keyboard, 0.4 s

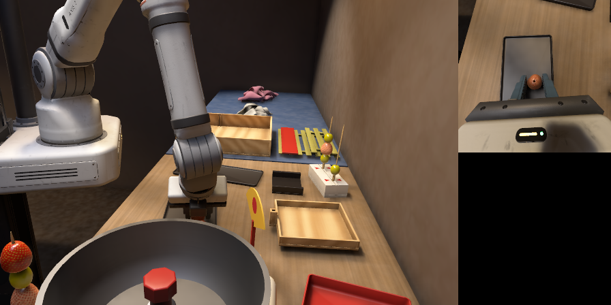R -58 387 656, -5 82 56, 100 0 9, 32. Camera 411, 1 35 94, 100 -3 0

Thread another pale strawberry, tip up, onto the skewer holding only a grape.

> r12 x3
